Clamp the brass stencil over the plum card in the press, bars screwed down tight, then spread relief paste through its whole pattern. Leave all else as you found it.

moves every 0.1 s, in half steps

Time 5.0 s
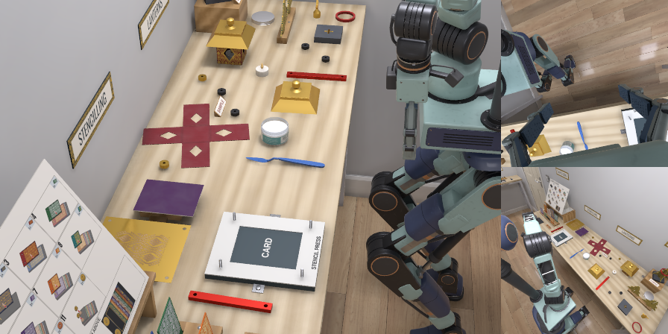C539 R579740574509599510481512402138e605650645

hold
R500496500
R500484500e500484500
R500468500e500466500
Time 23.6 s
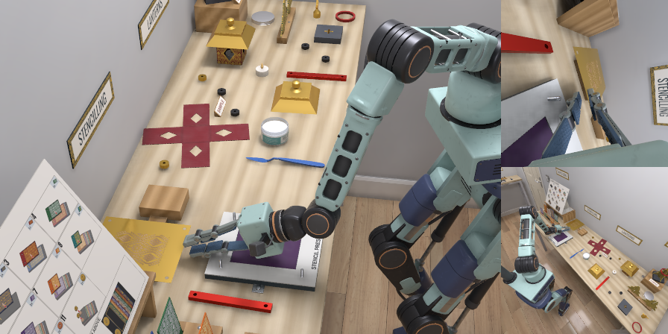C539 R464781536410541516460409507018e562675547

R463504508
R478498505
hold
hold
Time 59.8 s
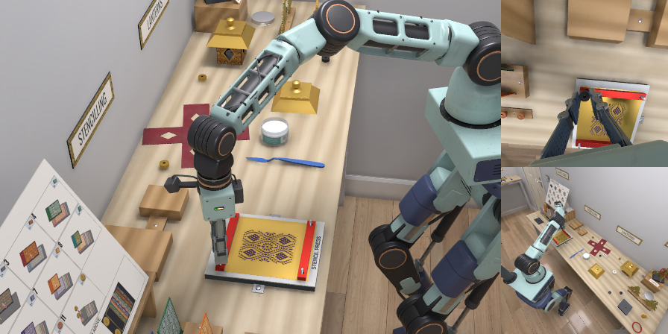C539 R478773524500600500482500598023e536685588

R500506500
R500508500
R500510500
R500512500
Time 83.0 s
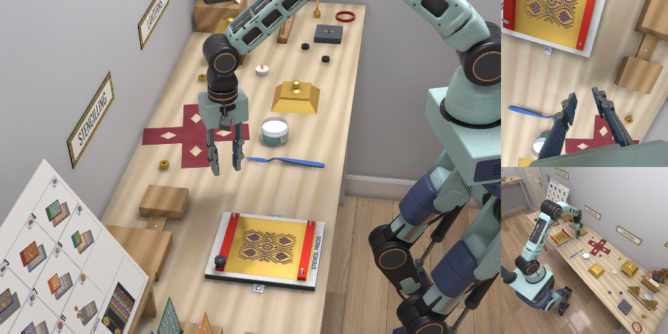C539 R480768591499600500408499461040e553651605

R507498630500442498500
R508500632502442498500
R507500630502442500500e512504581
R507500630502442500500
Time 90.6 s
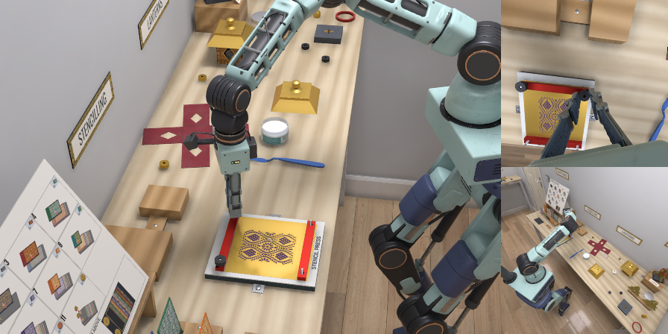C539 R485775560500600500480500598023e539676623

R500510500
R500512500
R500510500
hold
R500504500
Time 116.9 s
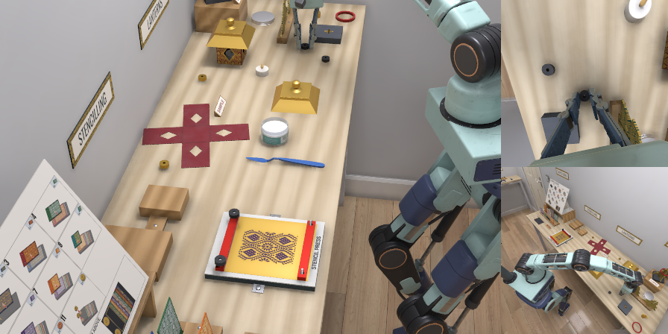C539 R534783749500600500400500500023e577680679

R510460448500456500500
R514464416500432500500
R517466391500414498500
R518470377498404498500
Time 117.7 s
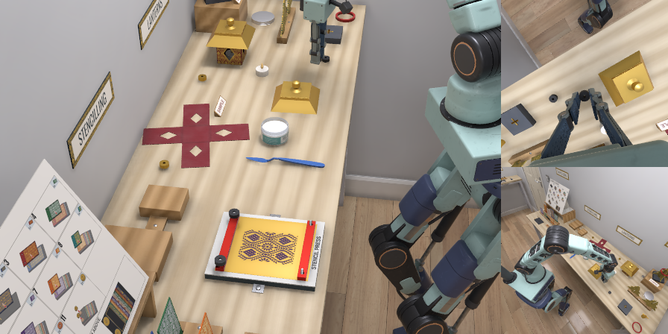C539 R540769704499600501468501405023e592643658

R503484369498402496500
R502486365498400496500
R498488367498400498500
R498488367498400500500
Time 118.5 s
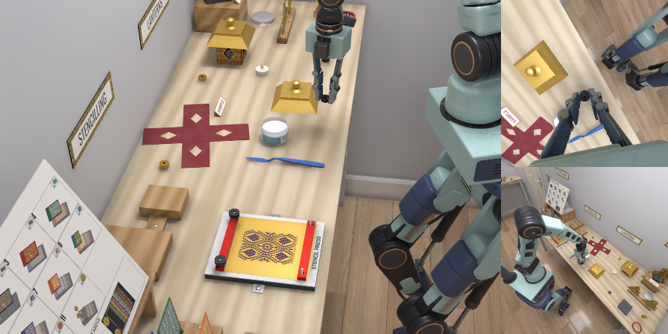C539 R541763646500600501593500463023e600629637

R488494366498404500500
R488496364498400498500
R484496367498400498500
R483498369496402498500e463514510
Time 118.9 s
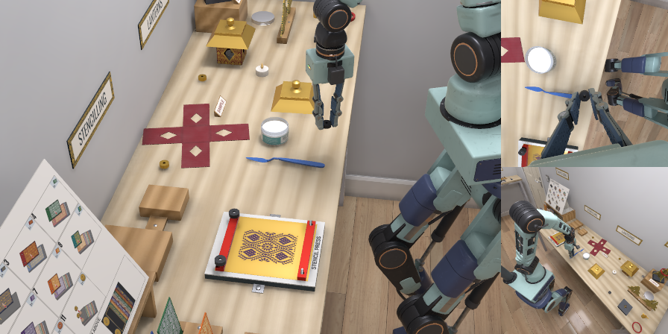C539 R539762617500600502593499537023e597628632

R480500367496402498500e448524516
R478502364498400500500e429530514
R476504366498402500500e416536506
R475508370498402500500e405544497
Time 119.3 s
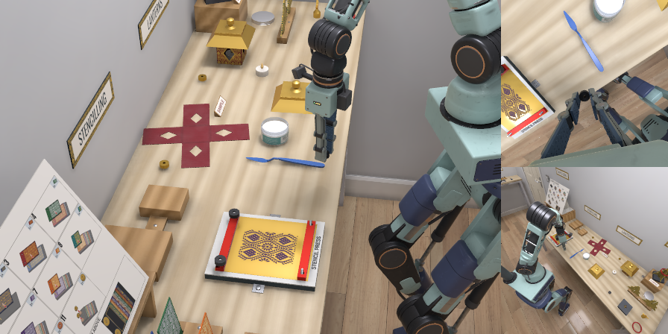C539 R535763588500600501542499591023e582634633

R473514370498404500500
R471518373498404500500
R469528387498410500500
R471534405498420500500
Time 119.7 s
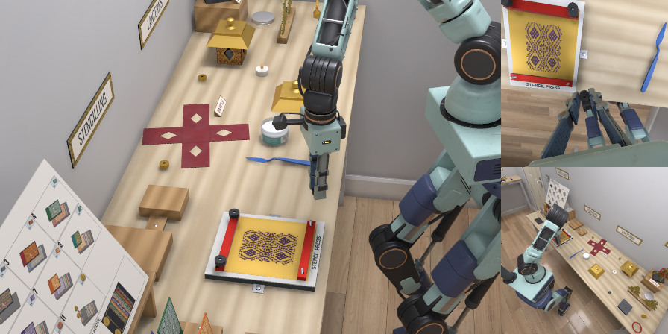C539 R529767561501600501471499596023e559648627

R479532442498446502500
R489526475498470502500
R497516492498484500500
R498508498498492500500
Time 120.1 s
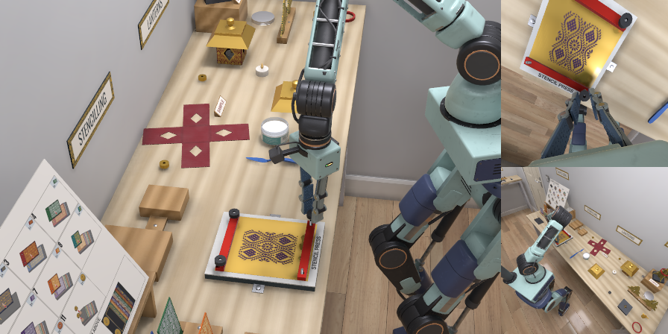C539 R527772552500600500444500583023e551656623

R498504500
R500502500
hold
hold
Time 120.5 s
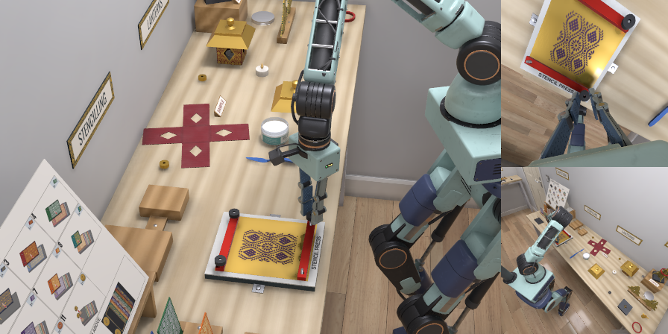C539 R526773552500600500443500582023e551656623

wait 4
R498500502
R496502502
R498506502
R500508500
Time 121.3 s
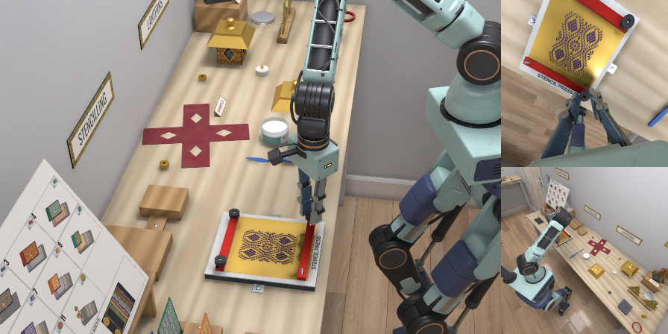C539 R526774553500600500444500583023e550657623

R500510500
R500510500
R500510500
R500508500
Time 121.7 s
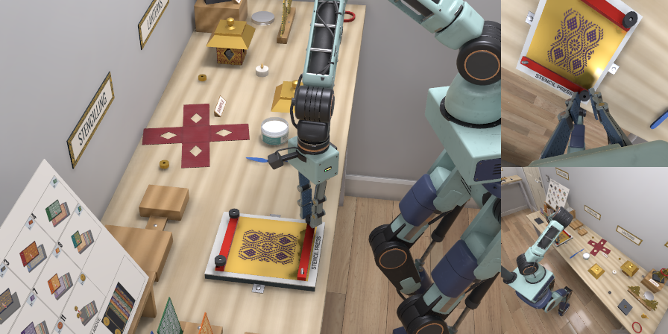C539 R526776553500600500443500582023e549658622

hold
R500502502
hold
hold
R500502502500550500504
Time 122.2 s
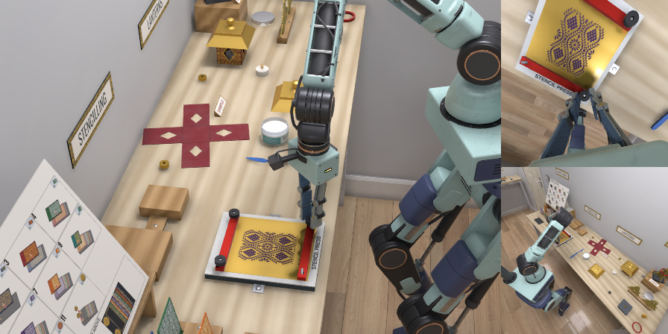C539 R526776552500600500443500582023e549658622

R500502502500600500500e515476474
R500502502502616500500
R500502502500618500500
R500502502500618500500
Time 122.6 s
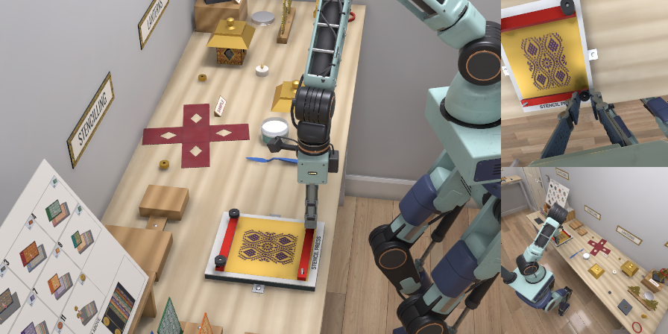C539 R526776552500600499520501598023e553651616

R500502502500618500500
R500502502502620498500
R500502502502620498500
R500502502502618500500
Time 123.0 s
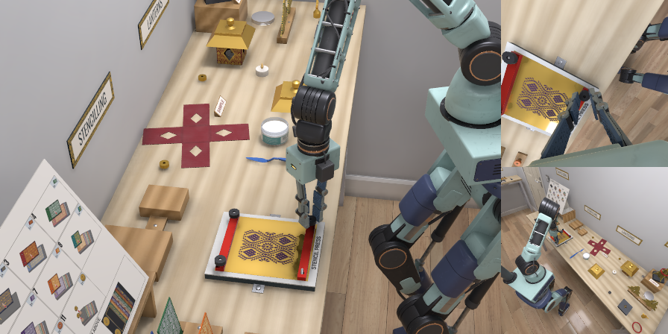C539 R526776552500600499584500555023e558646607

R500502502500618500500e520482463
R500502502500618500500
R500502502502616500500
R500502502502618500500
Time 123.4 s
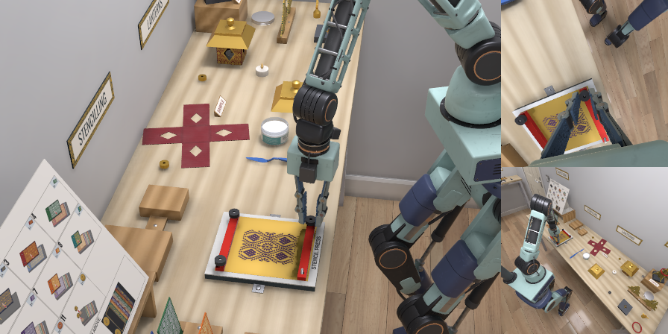C539 R526777552500600500591500458023e563642599

R500502502500616500500
R500502502500616500500
R500502502500620500500e517494470
R500502502500618500500
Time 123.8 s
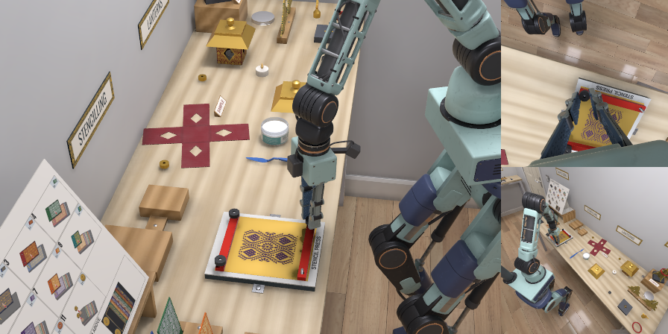C539 R526777552500600500536500407023e568640592

R500502502500618500500
R500502502500618500500
R500502502500618500500
R500502502500620500500
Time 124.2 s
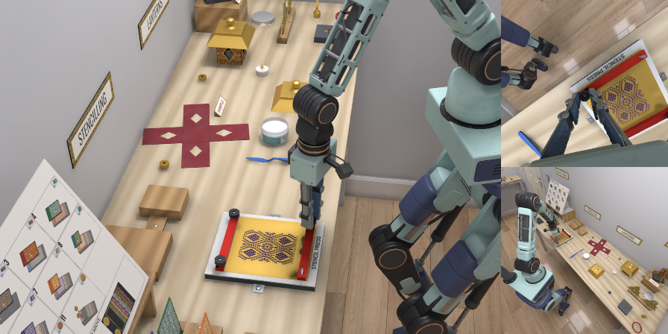C539 R526777552500600500440499420023e572639585

R500502502500616500500
R500502502500616500500
R500502502500610500510
R500502502502568500509
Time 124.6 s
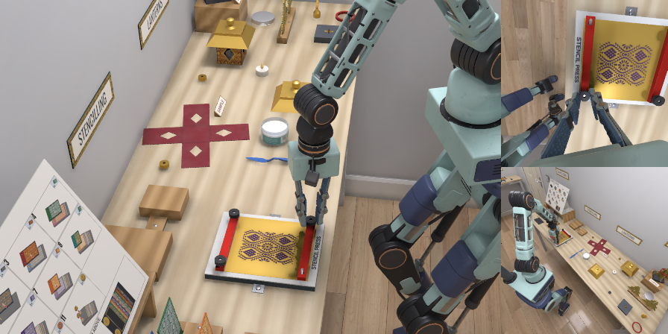C539 R526777553500600499400500494025e576638578

R500500500502524500500
hold
R500500500500490500500
R500500500500450500500
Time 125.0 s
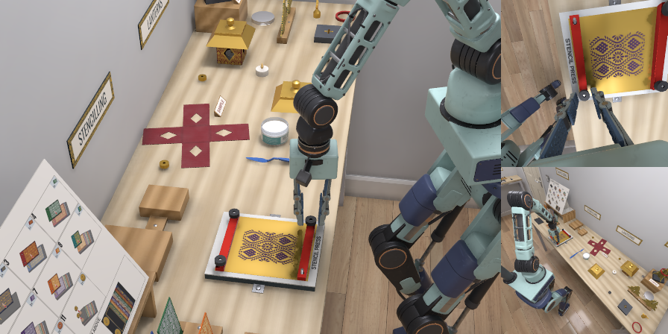C539 R526777553500600500400500502032e576639576

R500500500500406500500e482498532
R500500500500386500500
R500500500500384500500
R500500500500382500500
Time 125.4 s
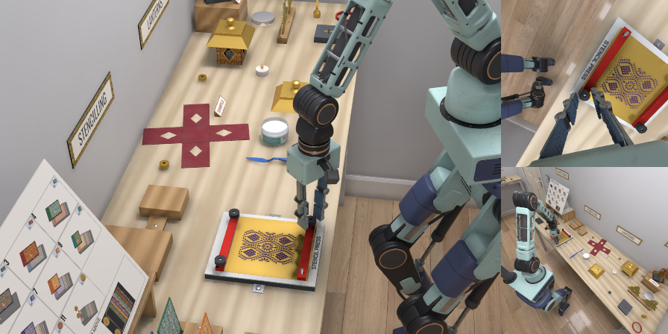C539 R526777553500600500427500431032e572638583

R500500500500380500500
R500500500500384500500
R500500500502382500500
R500500500502384500500
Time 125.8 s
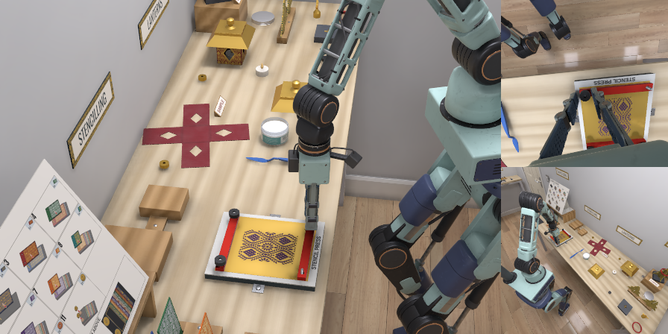C539 R526777553499600500509500400032e569639590

R500502500500384498500e476510539
R500502500500382500500
R500500500500384500500
R502500500502384500500
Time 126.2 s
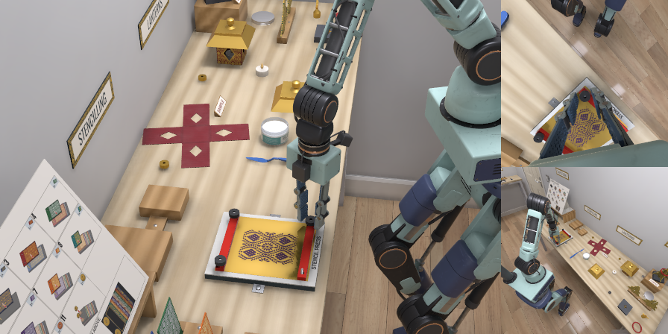C539 R526777553500600500583500444032e564641597

R498500500500384500500e477516541
R500500500500382500500
R500500500500384500500
R502502500500380500500
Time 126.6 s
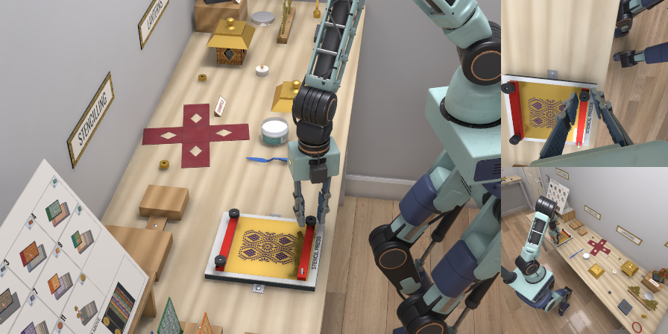C539 R526777553500600500595500530032e559645606

R500500500500384500500
R500500500500382500500
R500500500500382500500e475532541
R500502500500380500500
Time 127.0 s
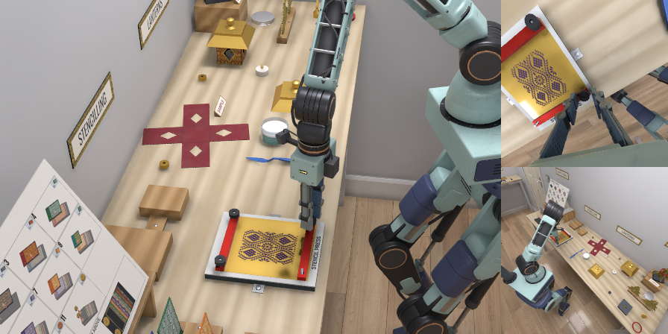C539 R526777553500600500538500593032e554650614

R498500500500390500485
R500500500500432500500
hold
hold
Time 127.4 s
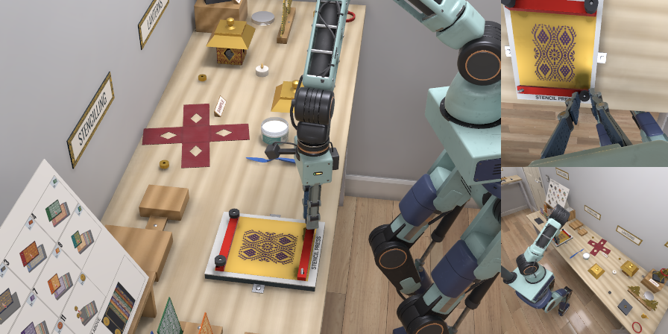C539 R526777552500600500485500599023e551655619

hold
hold
R500500502500508500500
R500502502500550500500
R502502502502594500500
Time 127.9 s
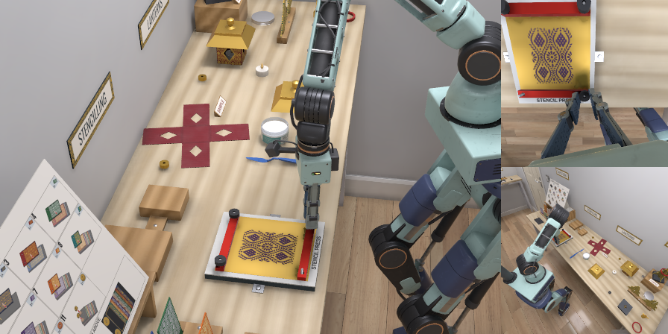C539 R526777552500600499492501600023e552653618

R502502502502614500500e520474465
R500502502500620500500
R500502502500622500500
R500500502500620500500
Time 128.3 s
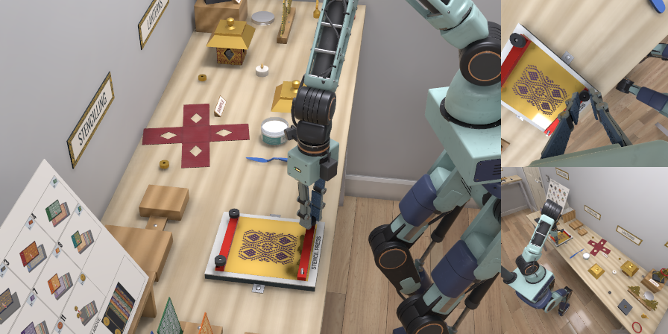C539 R526777553500600499577501564023e557647610

R500500502500620498500
R500500502500618498500
R500500502502618500500
R500500500502618500500
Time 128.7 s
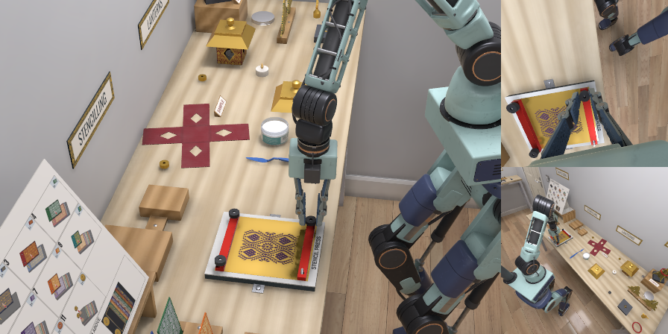C539 R526777553500600499598500479022e562643601

R500500500500616500500
R500500502500616500500e516490468
R500500502500618500500
R500500502500620500500
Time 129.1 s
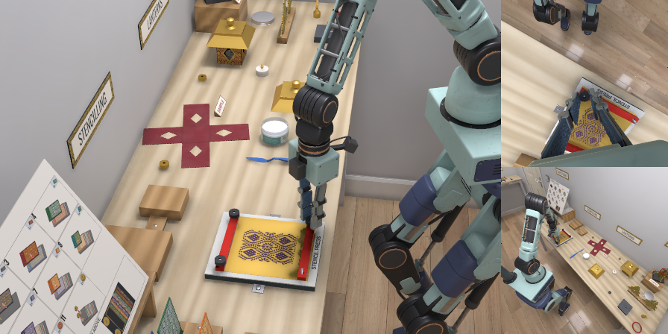C539 R526777552500600500547500412022e566640594

R500500502500620500500
R500500502500620500500
R500500502500618500500
R500500502500618500500
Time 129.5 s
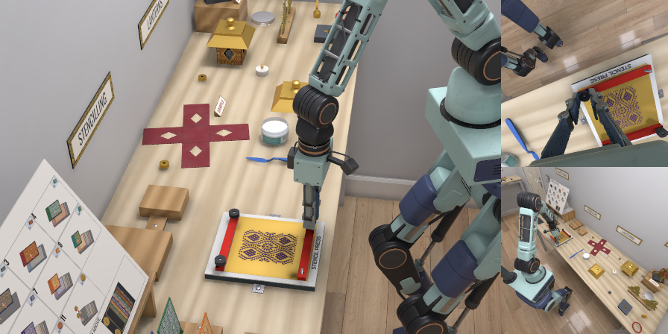C539 R526777552500600500460499408022e571639586

R500500502500618500500
R500500502500620500500e515500470
R500500504500618500500
R500500504500610500510
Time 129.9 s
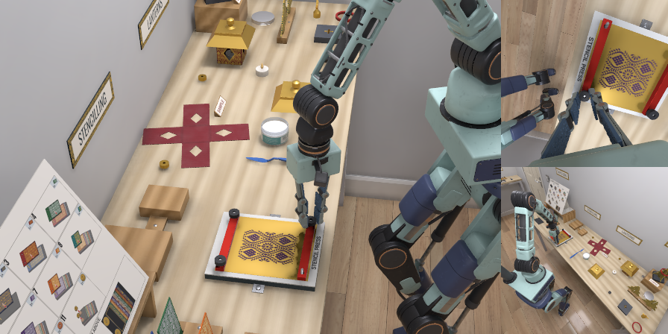C539 R526777552500600499403500474022e574638580

R500500502500568500500
R500500500502524500500
hold
R500500498500500500500
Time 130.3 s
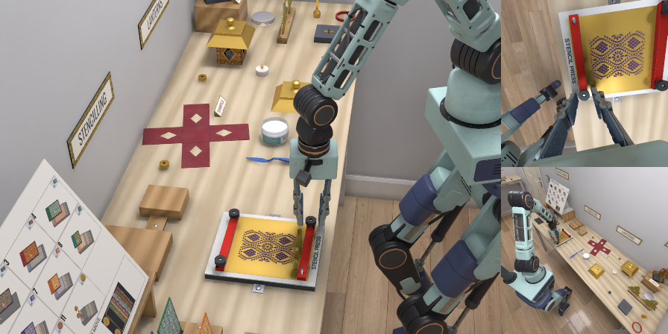C539 R526777553500600500400500505032e576639577

hold
hold
R500500500500450500500
R500500500500400500500
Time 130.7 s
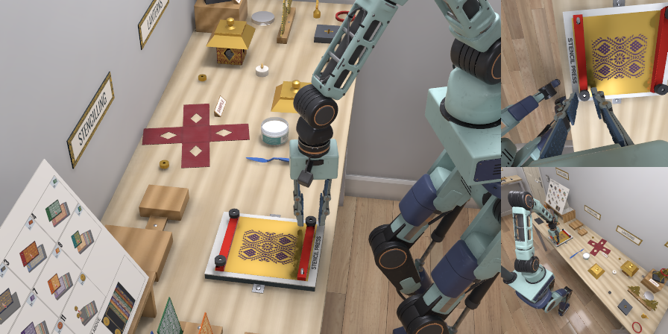C539 R526777553500600500401500490032e575639578

R500500500500384500500
R500500500500382500500
R500500500500382500500
R500500500502380500500e478504537
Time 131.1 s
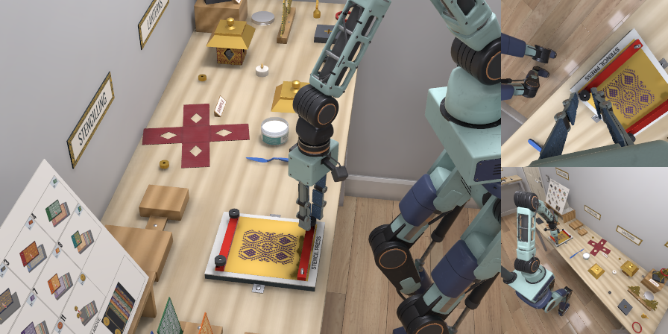C539 R526777553500600500445500416032e571639585

R500500500502384500500
R498500500500382500500
R500502500500382498500
R502502500500382500500
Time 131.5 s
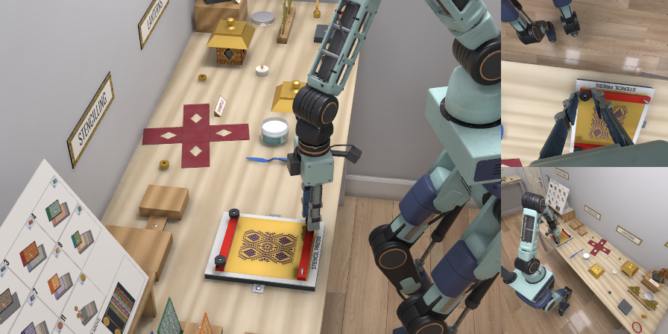C539 R526777553500600500531500405032e567640592

R500500500500384500500
R500500500500382500500
R500500500500382500500
R500500500500382500500
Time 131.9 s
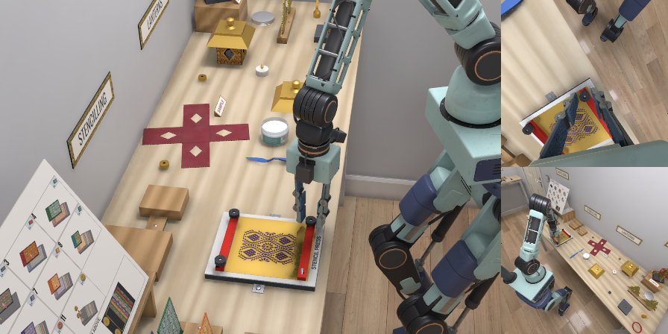C539 R526777553500600500593500463032e563642600

R500500500502380500500e475520541
R500500500502384500500
R500500500500382500500
R500500500500382500500
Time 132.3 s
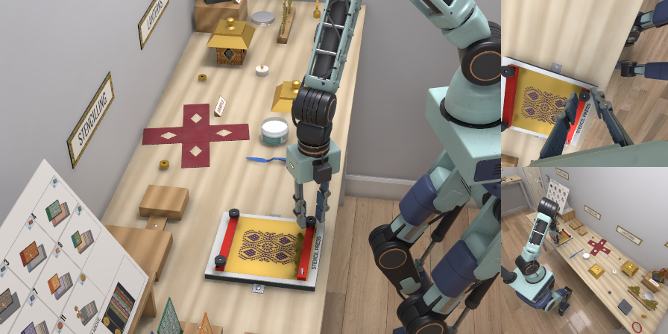C539 R526777553500600500587500550032e558646608

R500502500500382500500
R500502500500384500500
R500500500500382500500e477532541
R500500500500392500484
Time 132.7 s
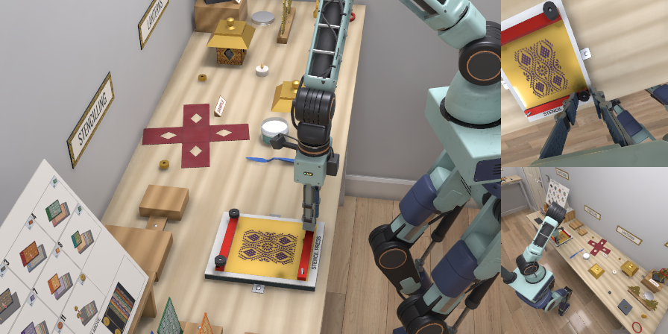C539 R526777553500600500516500599032e553652616

R500500500500432500500
R500500500500476500500
hold
hold
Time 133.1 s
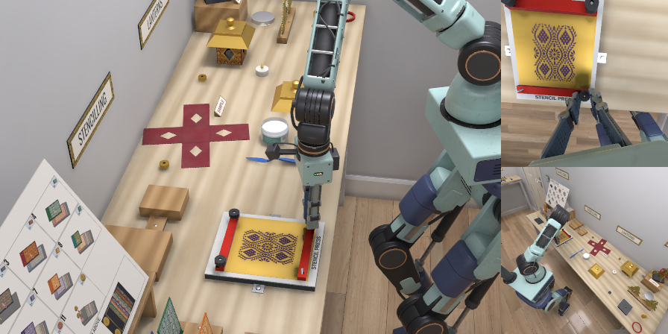C539 R526777552500600500485500599022e551655619

hold
R500500502500510500500
R500502502500550500500
R500502502500594500500
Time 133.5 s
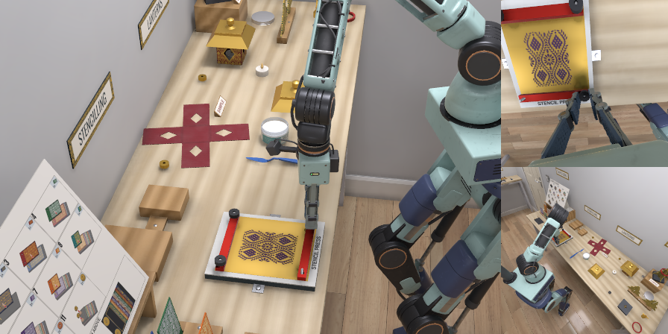C539 R526777552500600500511500599022e552653618

R500502502500616500500
R500502502500618500500e520474465
R500502502500620498500
R500502502500618498500
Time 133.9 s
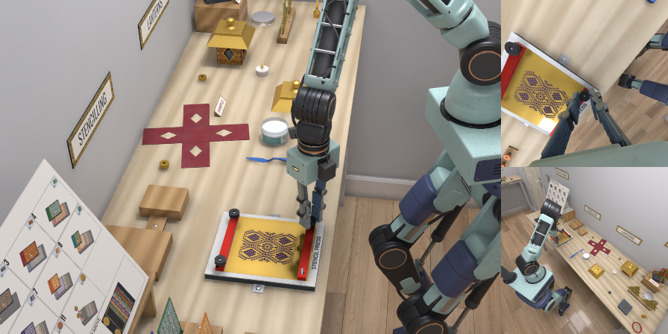C539 R526777552500600499583500556022e556648610

R500502502502620500500
R500502502502622500500
R500502502502620500500
R500502502500618500500
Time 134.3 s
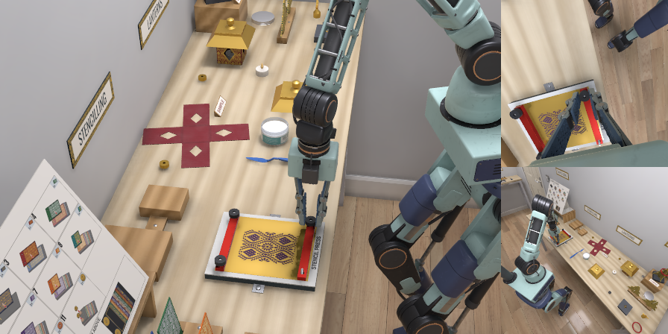C539 R526777552500600500598500480022e562643601

R500500502500620500500
R500500502500618500500
R500500502500618498500e517492470
R500500502500618498500
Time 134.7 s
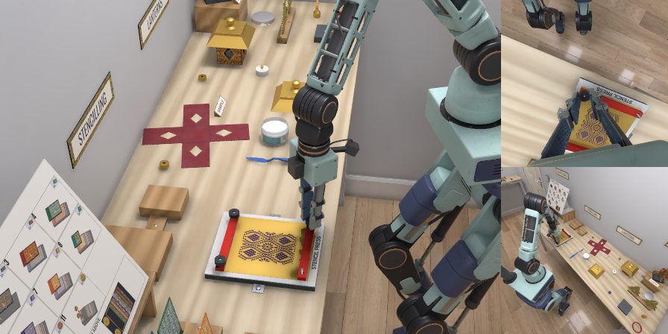C539 R526777552500600499536499407022e566640594

R500500502500618500500
R500500502502618500500
R500500502500620500500
R500500502500618500500
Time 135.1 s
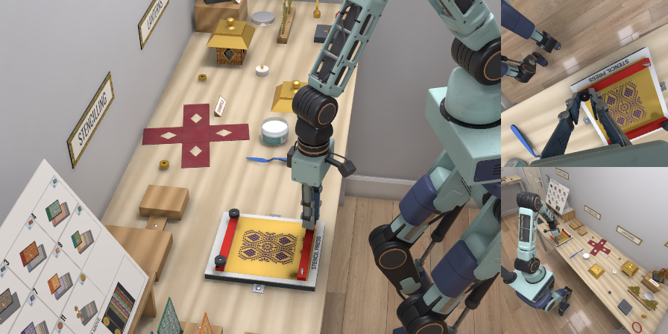C539 R526777552500600499450499413022e570639586

R500500502500620500500
R500500502502620500500e515498470
R500500502502620500500
R500500502500612500510
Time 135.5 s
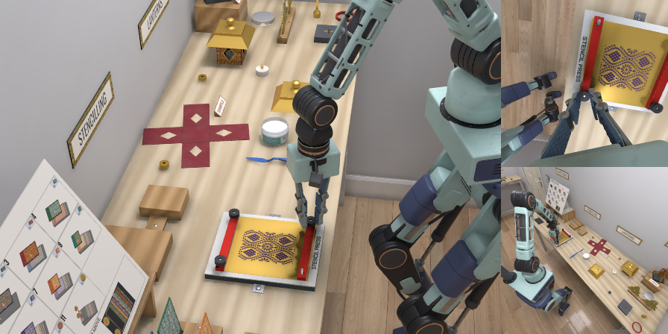C539 R526777552500600500401500484022e574639580

R500500502500568500500
R500500502500524500500
hold
R500500500500492500500
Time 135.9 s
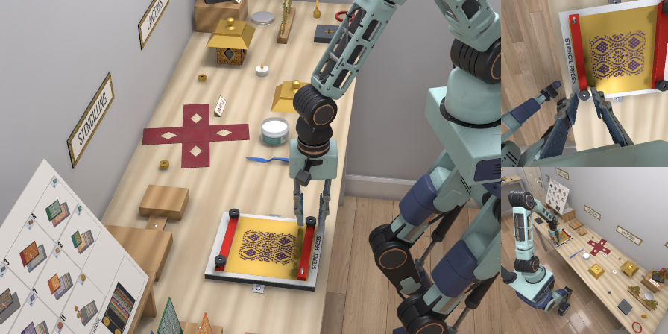C539 R526777553500600500400500504032e575639577

R500500498502452500500
R498500498502408502500
R500500500500386500500
R500500500500384500500
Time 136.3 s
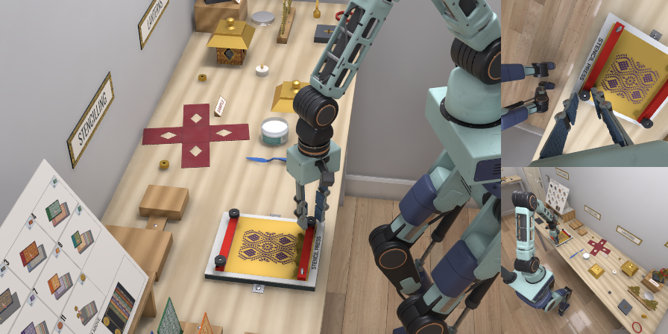C539 R526777553500600500420500440032e573639581

R500500500500384500500
R500500500500382500500
R500500500500382500500
R500500500500384500500
